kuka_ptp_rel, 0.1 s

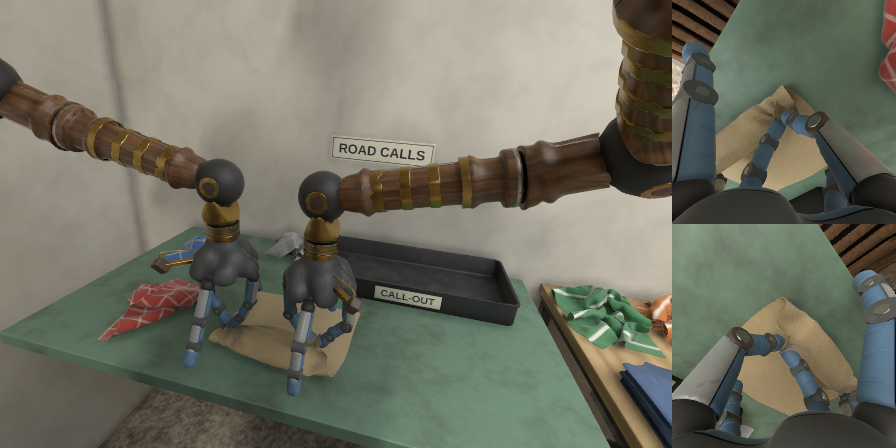R joints 37 65 -120 116 53 -77 0, 451 -50 48, 0 0 -100, -1 100 0, 0, tips 0 -11 175, 116 0 176, -1 8 173, -115 0 177. L joints 49 68 -125 120 52 -75 -6, 453 137 48, 0 0 -100, 0 100 0, 0, tips 0 9 180, 123 0 175, 0 -10 180, -124 0 174. Torso joints 479. Base. Camera -42 -196 485, 90 22 -36, 26 -96 6

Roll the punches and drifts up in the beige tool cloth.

R: PTP_REL {A1 0.04, A2 -0.07, A3 -0.08, A4 -0.32, A5 -0.04, A6 0.21, A7 -0.25}
L: PTP_REL {A1 -0.16, A2 -0.05, A3 0.13, A4 -0.40, A5 0.14, A6 0.12, A7 -0.24}
